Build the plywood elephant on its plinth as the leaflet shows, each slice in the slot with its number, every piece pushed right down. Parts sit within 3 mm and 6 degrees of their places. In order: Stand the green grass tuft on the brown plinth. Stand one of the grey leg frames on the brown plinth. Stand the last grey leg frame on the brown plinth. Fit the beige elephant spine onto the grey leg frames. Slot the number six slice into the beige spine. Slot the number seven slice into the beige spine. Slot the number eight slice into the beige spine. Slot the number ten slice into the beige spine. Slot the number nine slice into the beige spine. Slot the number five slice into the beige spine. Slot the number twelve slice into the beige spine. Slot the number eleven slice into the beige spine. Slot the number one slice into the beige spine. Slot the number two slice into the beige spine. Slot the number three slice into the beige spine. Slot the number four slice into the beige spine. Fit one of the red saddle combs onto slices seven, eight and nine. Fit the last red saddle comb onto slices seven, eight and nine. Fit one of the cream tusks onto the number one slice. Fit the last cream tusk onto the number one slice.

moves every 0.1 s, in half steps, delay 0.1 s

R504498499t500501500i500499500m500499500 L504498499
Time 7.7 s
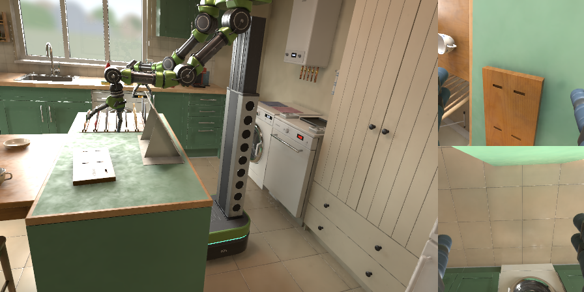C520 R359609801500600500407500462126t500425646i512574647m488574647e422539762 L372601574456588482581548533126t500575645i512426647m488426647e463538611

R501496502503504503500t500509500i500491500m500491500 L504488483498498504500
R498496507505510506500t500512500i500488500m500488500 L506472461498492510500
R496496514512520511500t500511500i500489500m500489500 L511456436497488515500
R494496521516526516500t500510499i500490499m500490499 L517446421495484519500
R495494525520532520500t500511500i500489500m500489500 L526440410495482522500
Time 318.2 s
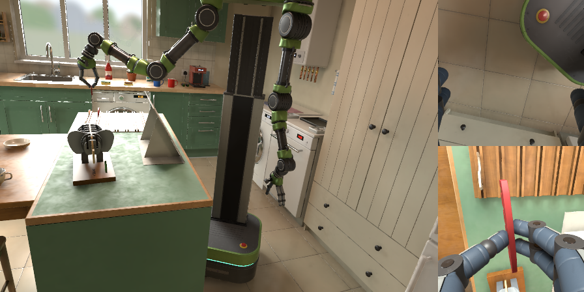C520 R334567628512599505591487540000t500491644i512508646m488508646e425540629 L603698594504600491461510591126t500575645i512426647m488426647e594563613

B560532500
B563534500
B565535500
R503496500t500520489i500481490m500482490 B566536500
B566536500
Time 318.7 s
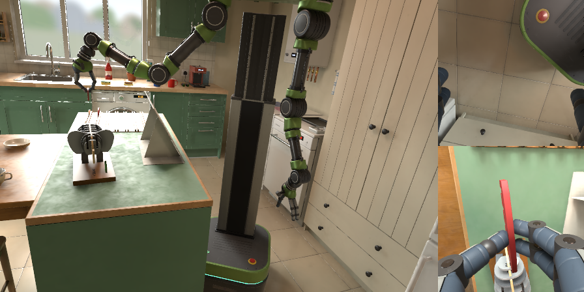C520 R346567589512599505591487540000t500491644i512508646m488508646e436540594 L614698556504600491461510591126t500575645i512426647m488426647e605563578

B565535501
B563534501
B560532500
B556530500
B551528500
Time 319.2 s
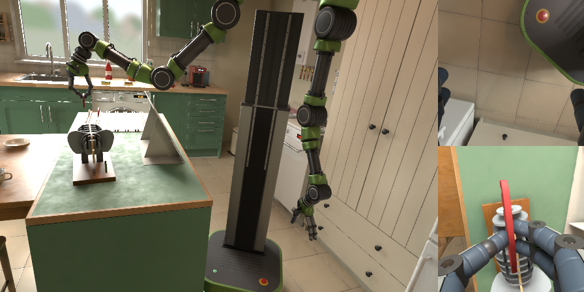C520 R356567557512599505591486540000t500491644i512508646m488508645e446540560 L624698524504600491460509591126t500575645i512426647m488426647e615563544

B546525500
B540521500
B533518500
B526514500
B519510500
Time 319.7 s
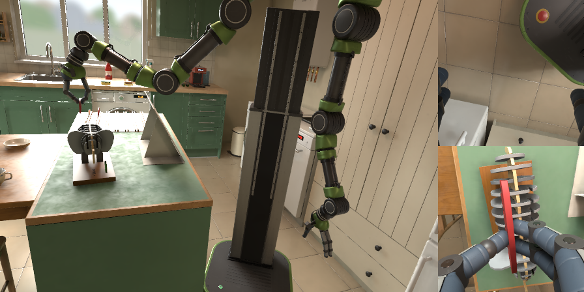C520 R363567534512599505591486540000t500491644i512508646m488508645e453540539 L631698502504600491460509591126t500575645i512426647m488426647e622563523

B511505501
hold
hold
hold
hold
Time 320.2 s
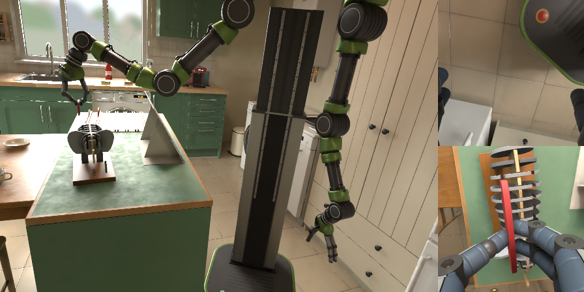C520 R364567531512599505591487540000t500491644i512508646m488508645e454540536 L632698498504600491460510591126t500575645i512426647m488426647e623563520

hold
hold
hold
Rt500520490
hold
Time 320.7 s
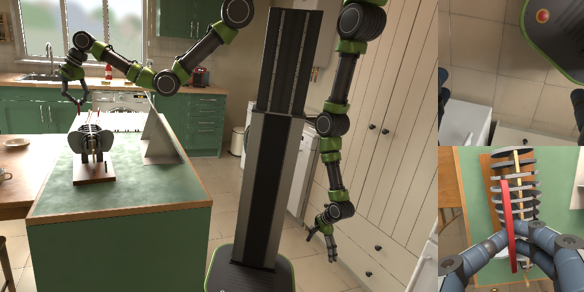C520 R364567530512599505591487540000t500491644i512508646m488508645e454540536 L633698498504600491460510591126t500575645i512426647m488426647e623563520

hold
hold
hold
R504514505
R505534509500498500500
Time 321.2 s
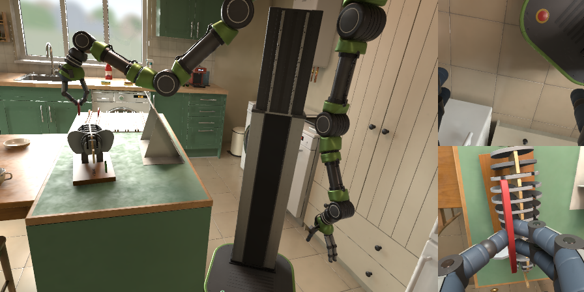C520 R364567530512599505591487540000t500491644i512508646m488508645e454540536 L633698498504600491460510591126t500575645i512426647m488426647e623563520

R504554515500496500500
R503560516
R503558516500496500500
R505546512
R505528509
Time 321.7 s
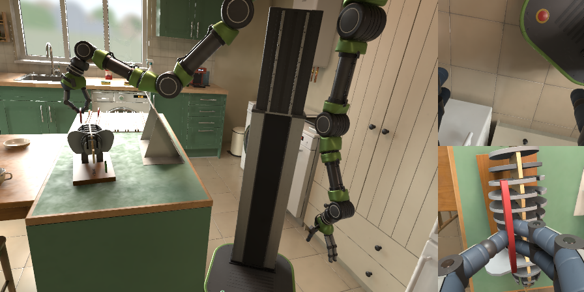C520 R364578533513599506590486542000t500491644i512508646m488508645e457542537 L633698498504600491460510591126t500575645i512426647m488426647e623563520

hold
hold
hold
R503502500500498503500
R504508502
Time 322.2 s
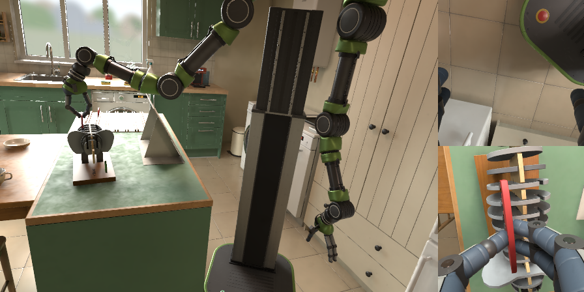C520 R364581534512599506589486543000t500491644i512508646m488508645e458543537 L633698498504600491460510591126t500575645i512426647m488426647e623563520

R504514502
R504518502
R503514500
hold
hold
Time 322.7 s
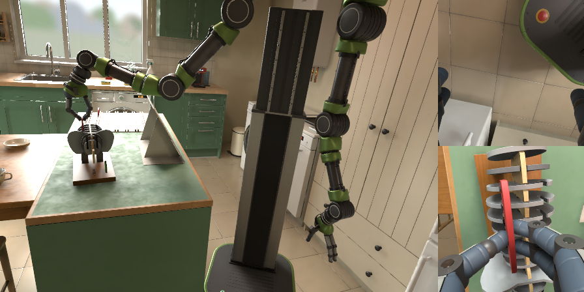C520 R365584534512599506589487543000t500491644i512508646m488508645e459544537 L633698498504600491460510591126t500575645i512426647m488426647e623563520

hold
R504506502
R504516502501498502500
R503524503
R501524502
R501524502500500500500
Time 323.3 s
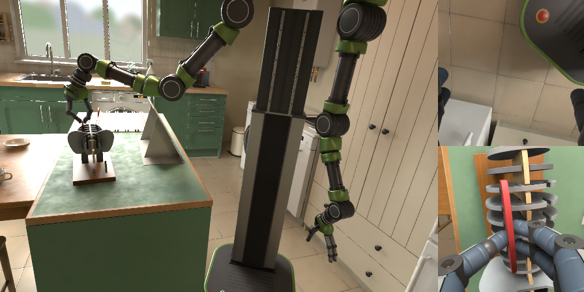C520 R365588534511599506589487544000t500491644i512508646m488508645e459544537 L633698498504600491460510591126t500575645i512426647m488426647e623563520

R503524500
hold
R503508500
hold
hold
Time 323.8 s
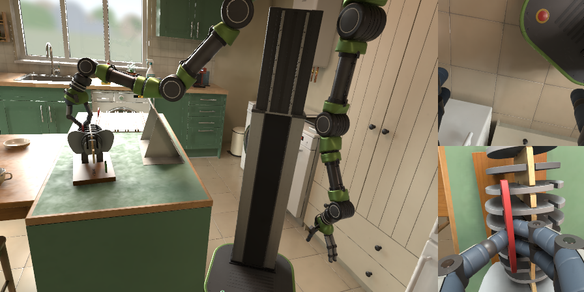C520 R365591534511599506589487544000t500491644i512508646m488508645e460544537 L633698498504600491460510591126t500575645i512426647m488426647e623563520

hold
Rt500515493i500485492m500486493
Rt500505498i500495498m500495498
Rt500499500i500501500m500501500
Rt500498500i500502500m500502500
Rt500497500i500503500m500503500
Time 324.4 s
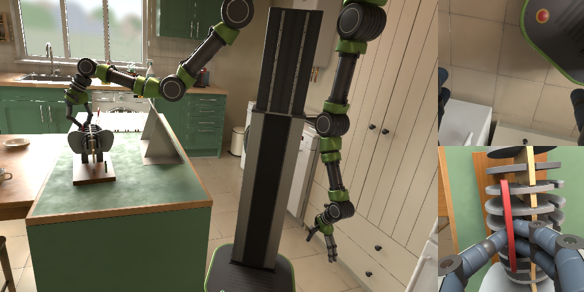C520 R365591534511599506589487544004t500489644i512510646m488510646e460544537 L633698498504600491460510591126t500575645i512426647m488426647e623563520

R501494502t500497500i500503500m500503500
R501488502i500503500m500503500
R501484502i500504500m500503500
R504480502t500498500i500504500m500503500
R503478500t500498501m500503501
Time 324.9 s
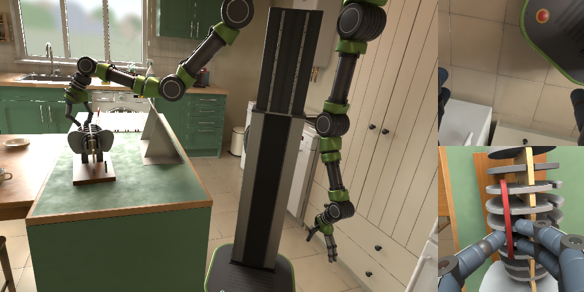C520 R365589534511599506589487544011t500486645i512514646m488513646e460544537 L633698498504600491460510591126t500575645i512426647m488426647e623563520

R498476494t500498501
R491476486
R489480481t500499500
R489488478
R493502482
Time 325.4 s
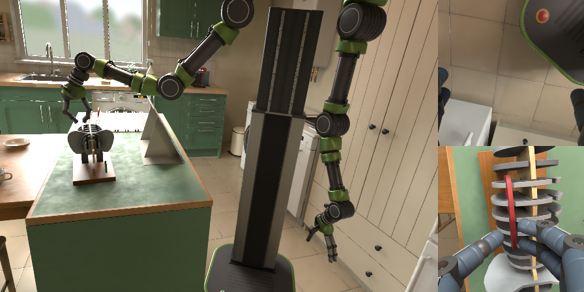C520 R363585531511599506589487544015t500483645i512516646m488515647e457542536 L633698498504600491460510591126t500575645i512426647m488426647e623563520

R497516490
R499526498
R501528502
R501524502
R503516500
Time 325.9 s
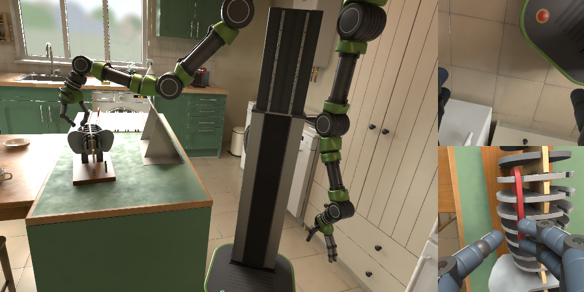C520 R362590529511599506589487544015t500483645i512516646m488515647e457542535 L633698498504600491460510591126t500575645i512426647m488426647e623563520

hold
hold
hold
hold
R503482503
R503466503
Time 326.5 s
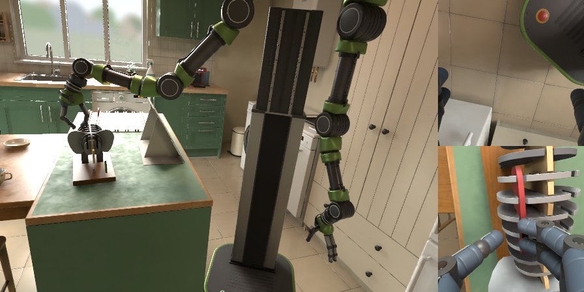C520 R362591529511599506589487544015t500483645i512516646m488515647e457542535 L633698498504600491460510591126t500575645i512426647m488426647e623563520

R503446503
R501438502
R501442502
R501454502
R503472500
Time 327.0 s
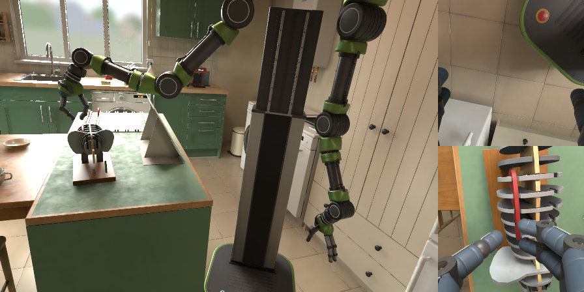C520 R362580529511599506589487544015t500483645i512516646m488515647e456541535 L633698498504600491460510591126t500575645i512426647m488426647e623563520

R504486502
hold
hold
hold
B499499500
B495497500
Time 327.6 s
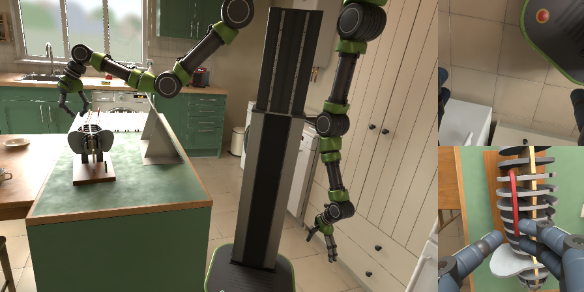C520 R362579529511599506589487544015t500483645i512516646m488515647e455541536 L633698498504600491460510591126t500575645i512426647m488426647e623563520

B489494500
B483491500
B477487500
R501498507 B471484501
B466481501
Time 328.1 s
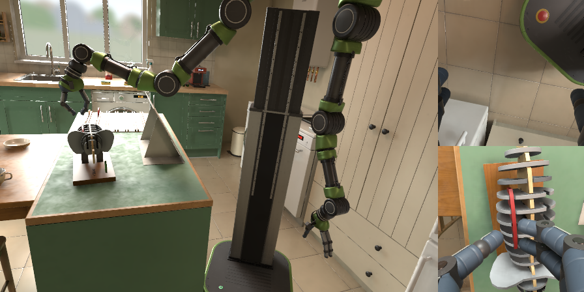C520 R359579539511599506589487544015t500483645i512516646m488515647e452541546 L629698508504600491460509591126t500575645i512426647m488426647e619563531

B461479501
B456476500
B451473500
B447470500
B444469501
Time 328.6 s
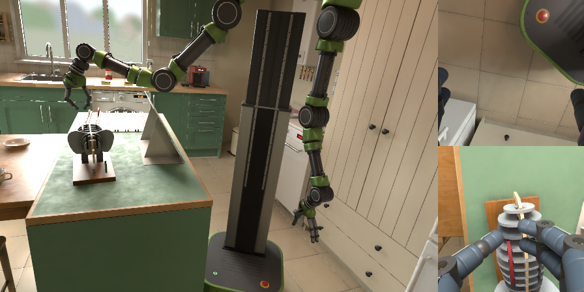C520 R349579567511599506589487544015t500483645i512516646m488515647e444541571 L620698536504600491460509591126t500575645i512426647m488426647e611563556

B441467501
B438466501
B436464501
B434463501
B433462501
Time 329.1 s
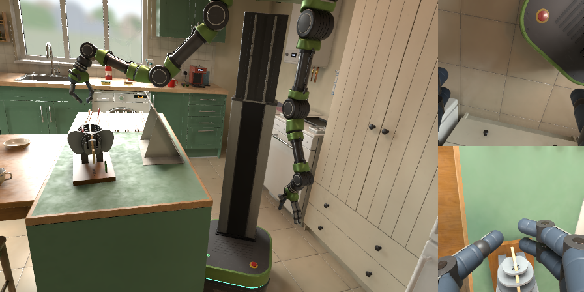C520 R339579598511599506589487544015t500483645i512516646m488515647e432541605 L610698568504600491460510591126t500575645i512426647m488426647e600563590

B432463501
B432463501
B432463500
B433463500
B435464501
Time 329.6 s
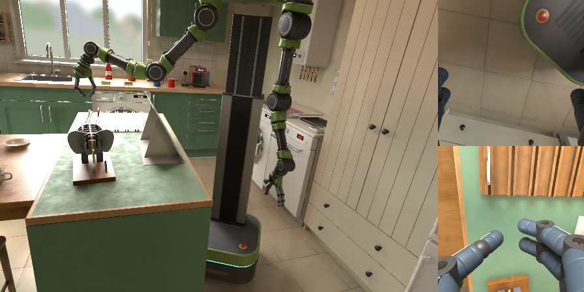C520 R326579635511599506589487545015t500483645i512516646m488515647e420541642 L597698606504600491460510591126t500575645i512426647m488426647e587563628

B437465501
B440466501
B443468501
B446470501
B450472500
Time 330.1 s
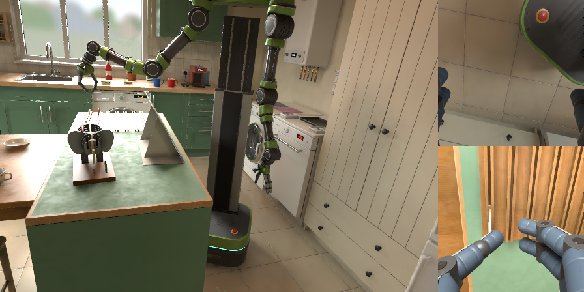C520 R315579668511599506588487545015t500483645i512516646m488515647e409541675 L586698639504600491459510591126t500575645i512426647m488426647e576563661

B454475500
B459477501
B464480501
B470483500
B475487500
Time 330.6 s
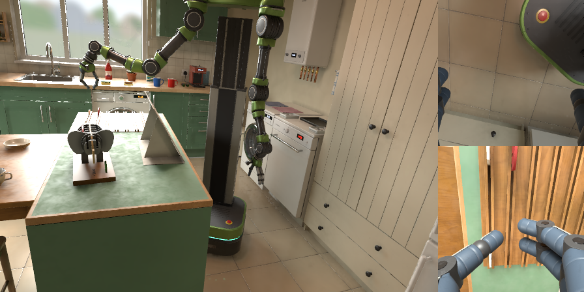C520 R308579690511599506588487545015t500483645i512516646m488515647e401541696 L579698661504600491459510591126t500575645i512426647m488426647e569563683

B481489500
B487492501
B493496500
hold
hold
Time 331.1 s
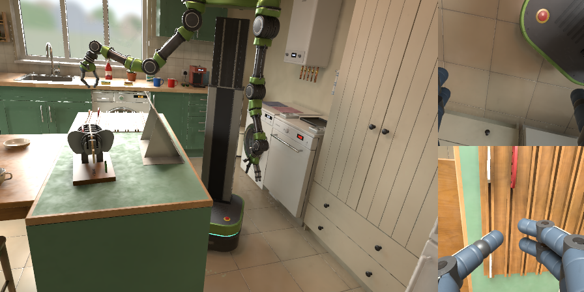C520 R305579696511599506588487545015t500483645i512516646m488515647e399541703 L577698668504600491459510591126t500575645i512426647m488426647e566563690

hold
hold
hold
hold
R502518514503502500500 L501500502
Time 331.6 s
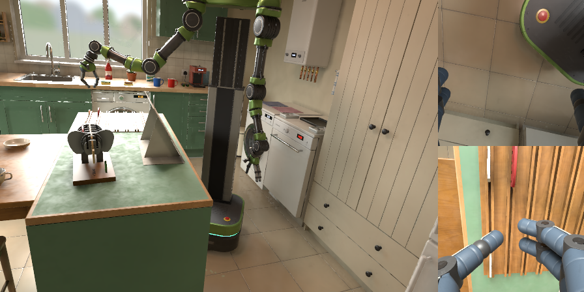C520 R305579696511599506588487545015t500483645i512516646m488515647e399541703 L577698667504600491459510591126t500575645i512426647m488426647e566563690

R503540526505504503500
R505570543511508504500
R504590557514512507500
R501604567516514507500
R501612570518514509500
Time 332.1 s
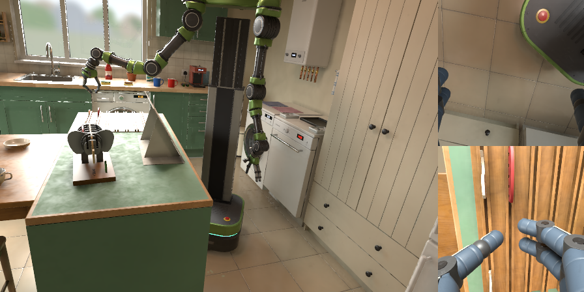C520 R305593704509599513591486538015t500483645i512516646m488515647e402544705 L577698667504600491459510591126t500575645i512426647m488426647e567563690

R503610566518512506500
R502600561518510506500
R503582547514508504500
R503560531
R503534516
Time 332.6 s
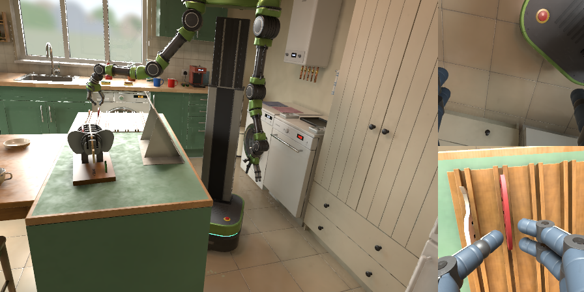C520 R305613716508597523594485530015t500483645i512516646m488515647e403544706 L577698667504600491459510591126t500575645i512426647m488426647e567563690

R502514509503502503500
hold
R503498500
hold
hold
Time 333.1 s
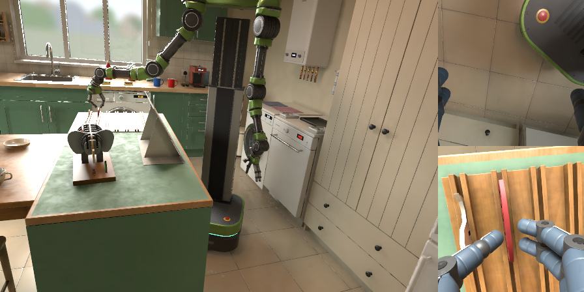C520 R305615717507597524595486529015t500483645i512516646m488515647e404545706 L577698667504600491459510591126t500575645i512426647m488426647e567563689

R503500497
R500504494
R503516495
R502528496
R503536500
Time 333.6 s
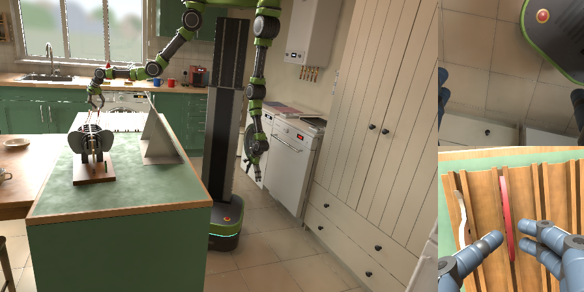C520 R305618716507597524595486529015t500483645i512516646m488515647e403544706 L577698667504600491459510591126t500575645i512426647m488426647e567563690

R501532502498500501500
R501522502
hold
hold
hold
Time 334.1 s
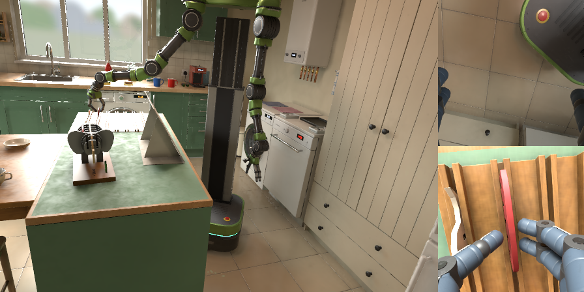C520 R305623716507597524595486529015t500483645i512516646m488515647e402543706 L577698667504600491459510591126t500575645i512426647m488426647e567563690

Rt500503500i500496500m500496500
Rt500504500m500495500
Rt500504500i500495500m500495500
Rt500504500i500495500m500495500
Rt500504500i500495500m500495500
Rt500504500i500495500m500495500
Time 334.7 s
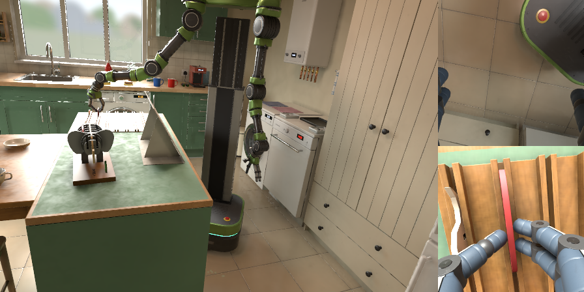C520 R305623716507597524595486529004t500488645i512510647m488510647e402543706 L577698667504600491459510591126t500575645i512426647m488426647e567563690

Rt500499500i500495500m500499500
Rt500505498i500496498m500495498
Rt500514493i500490495m500488494
Rt500524487i500484491m500482491
R503496500t500524486i500483491m500481490
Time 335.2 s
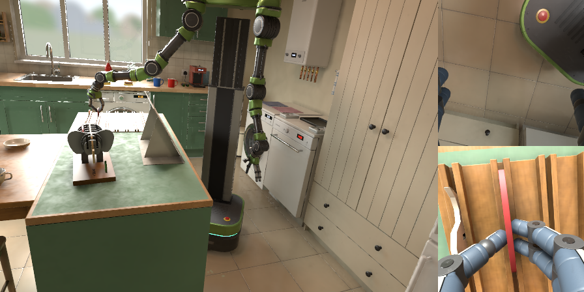C520 R305623716507597524595486529000t500490645i512507646m488508647e402543706 L577698667504600491459510591126t500575645i512426647m488426647e567563690

R503492500t500523487i500483491
R503486500
R501480502t500522488i500482491m500481490
R503474503
R505456506
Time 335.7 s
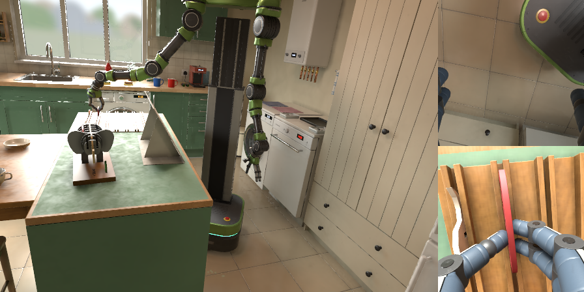C520 R305620716507597524595487529000t500491644i512507646m488508646e403544706 L577698667504600491459510591126t500575645i512426647m488426647e567563690

R513440513500500503500
R530422530501502507500
R548416548502506512500
R561412564504508515500
R565410571504508515500
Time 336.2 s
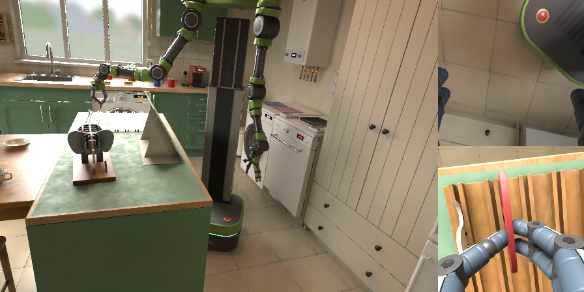C520 R311605722501597524596492527000t500491644i512507646m488507646e414551708 L577698667504600491459510591126t500575645i512426647m488426647e567563689

R566410573506508516500
R566410573504510515500
R566410573504510515500
R565410571504510515500
R562416565506508513500
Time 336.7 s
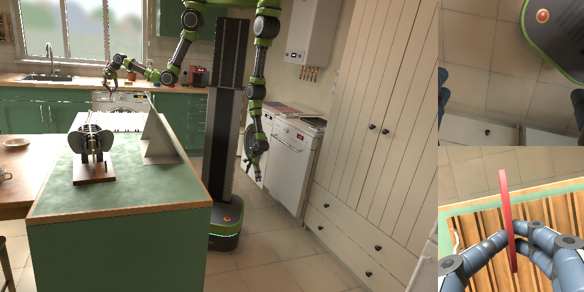C520 R326584739490596528598504520000t500491644i512507646m488507646e428558711 L577698668504600491459510591126t500575645i512426647m488426647e566563690

R556426557506508513500
R544440546505506509500
R532456535504504507500
R520474520
R511488509
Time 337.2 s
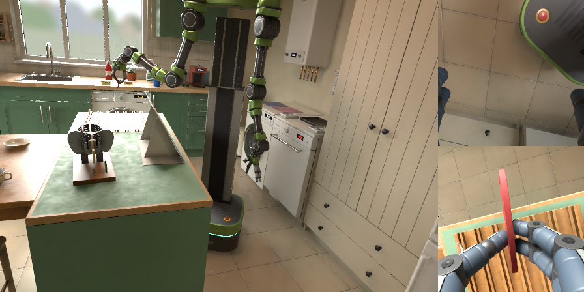C520 R333574747485594530598510517000t500491644i512507646m488507646e434559712 L577698668504600491459510591126t500575645i512426647m488426647e566563690

hold
hold
B501500500
B506503502
B515507504
B526512507
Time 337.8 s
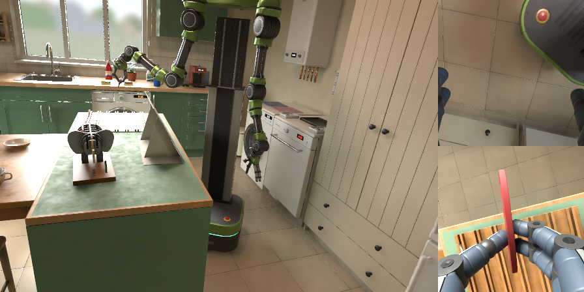C520 R334574746486594530598509517000t500491644i512507646m488507646e435559709 L577698667504599491459510591126t500575645i512426647m488426647e567563687

B537517510
B547522513
B554525515
Rt500521489i500481490 B559527516
B562529517
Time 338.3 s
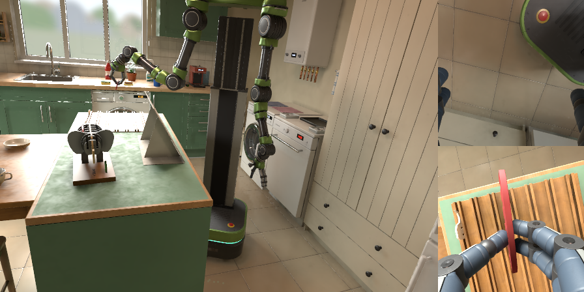C520 R339574714484594530597509522000t500491644i512507646m488507646e443559679 L586698645504600491455510589126t500575645i512426647m488426647e576563664

B563530517
B561529516
B557527515
B552524514
B545521513
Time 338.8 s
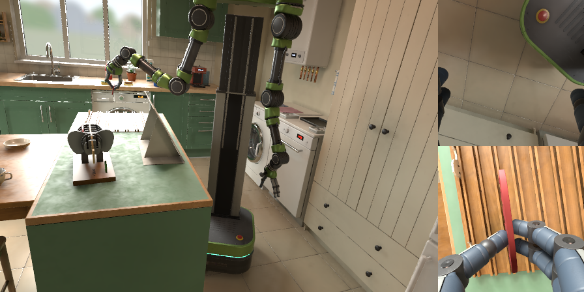C520 R349574670482594529596509527000t500491644i512507646m488507646e454559643 L599698616505600492450509586126t500575645i512426647m488426647e587563635

B536516510
B525511507
B514506504
B507503502
B510503503
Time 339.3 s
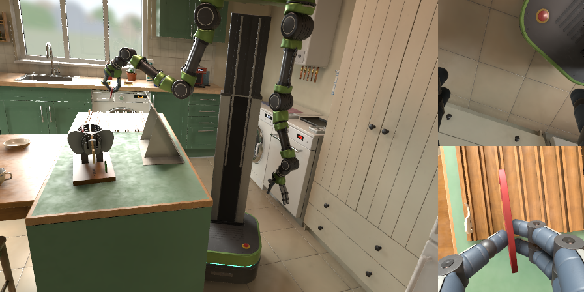C520 R354574651482594529595509530000t500491644i512507646m488507646e459559629 L606698603505600492448509585126t500575645i512426647m488426647e592563624

B520506505
B532510508
B542513510
B550516513
B557518515
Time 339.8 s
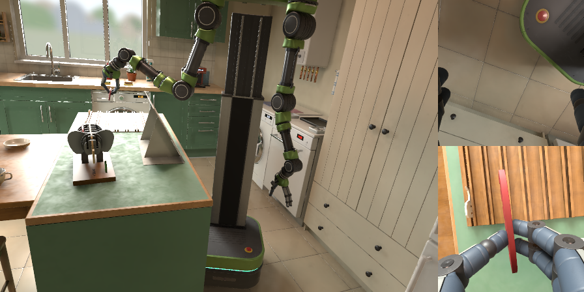C520 R357574633481594528594509532000t500491644i512507646m488507646e464559610 L610698591505599492445510583126t500575645i512426647m488426647e598563608

B561520516
B563520516
B563521516
B562520516
B558519515
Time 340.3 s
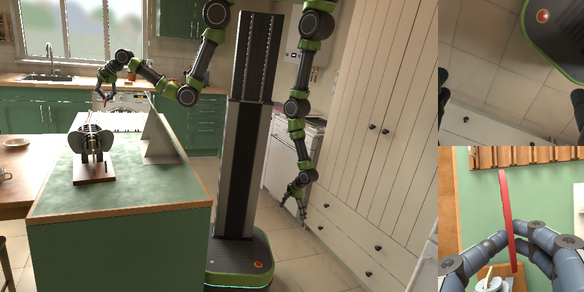C520 R368574590480594527592509537000t500491644i512507646m488507646e475559573 L622698563506600492441510580126t500575645i512426647m488426647e609563580

B552516514
B544514512
B535511509
B525508506
B514504503
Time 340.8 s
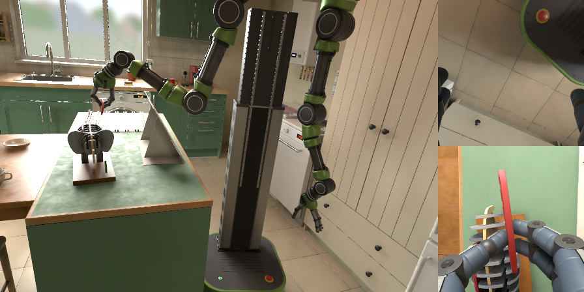C520 R377574558478594527591509541000t500491644i512507646m488507646e483559549 L632698543506600493438509578126t500575645i512426647m488426647e617563561

hold
hold
hold
hold
hold
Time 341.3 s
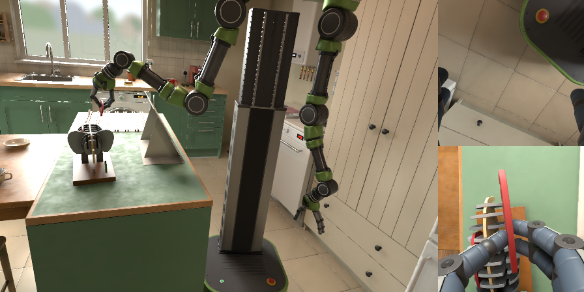C520 R377574557478594526590509542000t500491644i512507646m488507646e484559548 L633698542506600492437510577126t500575645i512426647m488426647e617563560

hold
hold
hold
hold
R501498486499500493500
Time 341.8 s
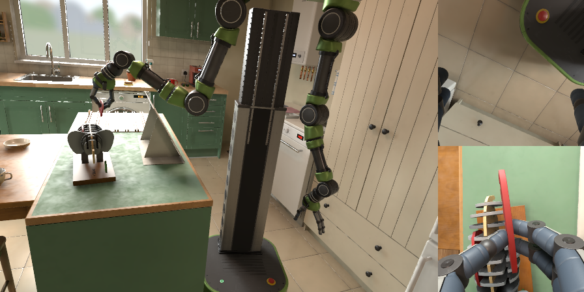C520 R378574556478594526590509542000t500491644i512507646m488507646e484559548 L633698541506600493437510577126t500575645i512426647m488426647e617563560

R503500463498502486500
R503500435498502476500
R504502421498502470500
R503512419497502469500t500520490i500480489m500480490
R502526428497502471500
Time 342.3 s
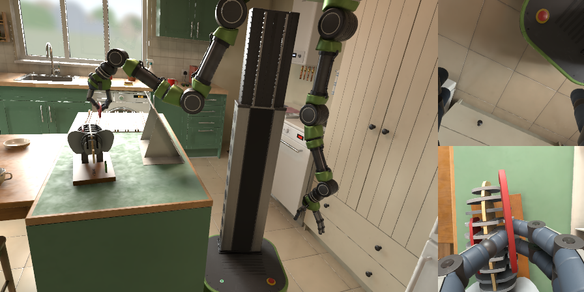C520 R378575546492596525591497541000t500491644i512507646m488507646e475556545 L633698541506600493437510577126t500575645i512426647m488426647e617563560

R503536451499502480500
R504538471498500488500
R504526489
R503512497499500498500
hold
